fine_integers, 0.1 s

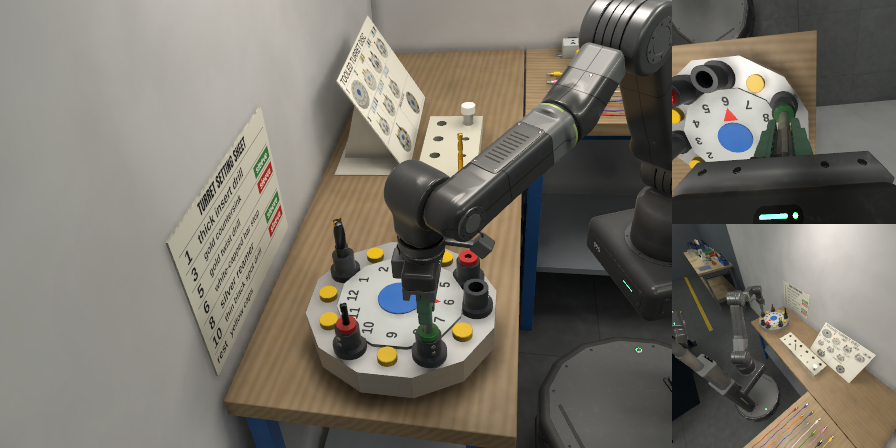R 625 227 174, 0 0 -100, 39 92 0, 19. Base. Camera 781 919 895, -5 -80 -60, -98 16 -13
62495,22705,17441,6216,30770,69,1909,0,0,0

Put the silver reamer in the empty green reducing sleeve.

62453,22650,16202,6214,30765,96,6,8,9,1
